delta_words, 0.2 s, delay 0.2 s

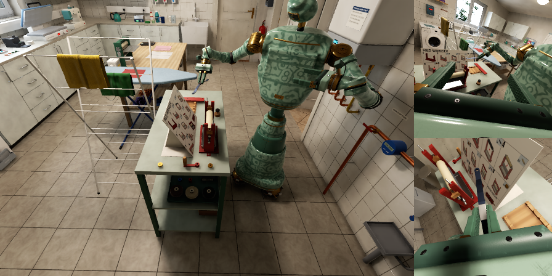R -32 565 1288, -22 73 -65, -92 7 39, 15. L 435 340 862, -75 7 66, 65 -9 75, 110. Base. Camera 834, 1 64 77, 100 -2 0

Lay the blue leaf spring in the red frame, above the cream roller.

R right 26 up 18 near 102 ccw 12 tipleft 3 close 15 L near 1 B500500500
